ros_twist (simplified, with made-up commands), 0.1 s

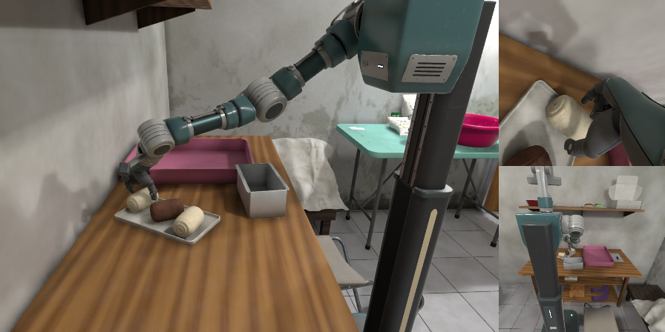R 678 -94 52, -15 -24 -96, 85 -53 0, 43, tips 15 7 124, 15 87 125, 6 44 75, -10 40 66, -21 39 60. Base. Camera 474 762 476, -11 -92 -37, -99 10 3

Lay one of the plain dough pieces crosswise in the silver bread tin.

twist: {linear: {x: 0.002, y: -0.001, z: -0.031}, angular: {x: 0.00, y: 0.00, z: 0.00}}
gripper: {position: 0.043}
thumb: {thumb_x: 0.000, thumb_y: 0.000, thumb_z: 0.000}
index: {index_x: 0.000, index_y: 0.000, index_z: 0.000}
middle: {middle_x: 0.000, middle_y: 0.000, middle_z: 0.000}
ring: {ring_x: 0.000, ring_y: 0.000, ring_z: 0.000}
little: {little_x: 0.000, little_y: 0.000, little_z: 0.000}
cmd_vel: {linear: {x: 0.000, y: 0.000}, angular: {z: 0.00}}
